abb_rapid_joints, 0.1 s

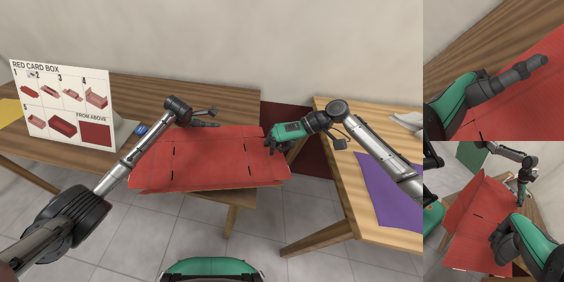R joints 34 48 -26 91 94 -80 -66, 477 -218 852, 1 13 -99, 10 99 13, 0, tips 21 44 80, 17 48 124, 6 43 75, -10 40 66, -23 39 60. L joints 44 15 -39 85 16 -85 39, 576 84 822, -15 -1 -99, -99 -6 15, 48, tips 123 -19 41, 23 -80 105, 5 -85 111, -13 -79 106, -37 -118 91. Torso joints 255. Base. Head 0 42. Camera 132 -1 1306, 66 0 -75, 0 -100 0
T_ROB_R: MoveAbsJ [34.2,47.7,-26.3,91.2,93.7,-79.6,-66.3], vmax, fine, tool0;
T_ROB_R: g_MoveTo 0.0;
T_ROB_R: Set_thumb [20.6,43.8,80.3];
T_ROB_R: Set_index [17.2,47.7,124.5];
T_ROB_R: Set_middle [5.8,43.2,74.6];
T_ROB_R: Set_ring [-10.4,39.9,66.2];
T_ROB_R: Set_little [-22.6,39.0,59.5];
T_ROB_L: MoveAbsJ [43.9,14.5,-38.7,85.2,15.7,-84.7,39.2], vmax, fine, tool0;
T_ROB_L: g_MoveTo 48.1;
T_ROB_L: Set_thumb [123.4,-19.3,40.9];
T_ROB_L: Set_index [23.2,-80.3,104.8];
T_ROB_L: Set_middle [4.8,-84.6,110.7];
T_ROB_L: Set_ring [-13.4,-78.6,105.8];
T_ROB_L: Set_little [-37.5,-118.3,91.0];
Set_torso [255.5];
Set_base [0.0,0.0,0.0];
Set_head [0.0,42.0];

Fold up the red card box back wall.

T_ROB_R: MoveAbsJ [34.9,44.3,-28.4,95.5,90.9,-77.2,-60.3], vmax, fine, tool0;
T_ROB_R: Set_thumb [20.6,43.9,80.2];
T_ROB_R: Set_index [17.0,47.3,124.6];
T_ROB_R: Set_middle [5.7,43.4,74.7];
T_ROB_R: Set_ring [-10.4,39.7,66.7];
T_ROB_R: Set_little [-22.4,38.9,60.2];
T_ROB_L: MoveAbsJ [43.7,14.5,-38.8,85.2,15.5,-84.4,39.3], vmax, fine, tool0;
T_ROB_L: g_MoveTo 48.0;
T_ROB_L: Set_thumb [123.5,-19.2,41.0];
T_ROB_L: Set_index [23.2,-80.8,105.1];
T_ROB_L: Set_middle [4.7,-84.7,111.1];
T_ROB_L: Set_ring [-13.6,-78.0,105.5];
T_ROB_L: Set_little [-38.3,-118.6,90.5];
Set_head [-0.2,42.0];
